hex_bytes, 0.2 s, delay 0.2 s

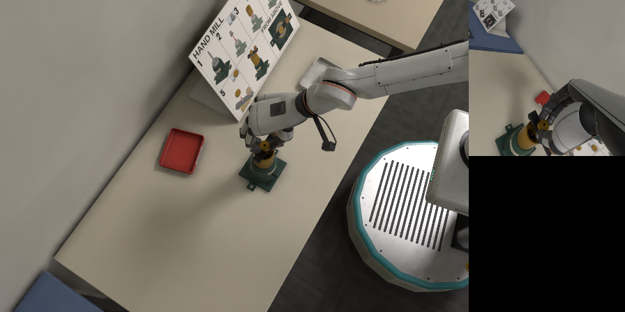R 45 1118 454, -7 100 -3, -100 -7 3, 18, tips 21 46 177, 33 86 177, 9 85 178, -14 58 81, -31 58 73. Camera 2119, -3 94 35, 100 3 0

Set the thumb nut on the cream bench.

7F38047E580E80A6C4F9C8008008008008008008008008007FD8127F87F980C805
